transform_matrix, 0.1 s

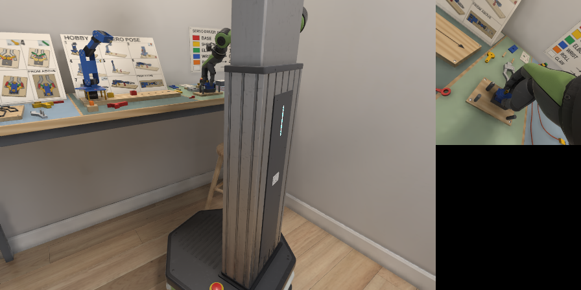R 323 -289 854, -2 -2 -100, 95 -30 -1, 15, tips 15 31 124, 24 61 125, 7 61 125, -10 43 56. Base. Camera -405 622 990, 55 -75 -37, -80 -60 0
matrix: 0.296 0.955 -0.015 0.323 0.955 -0.297 -0.017 -0.289 -0.021 -0.009 -1.000 0.854; gripper: 0.015; thumb: 0.015 0.031 0.124; index: 0.024 0.061 0.125; middle: 0.007 0.061 0.125; ring: -0.010 0.043 0.056
base: 0.000 0.000 0.000

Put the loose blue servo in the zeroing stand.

matrix: 0.297 0.955 0.004 0.321 0.955 -0.297 -0.004 -0.291 -0.002 0.005 -1.000 0.848; gripper: 0.000; thumb: 0.017 0.048 0.119; index: 0.023 0.053 0.122; middle: 0.006 0.053 0.121
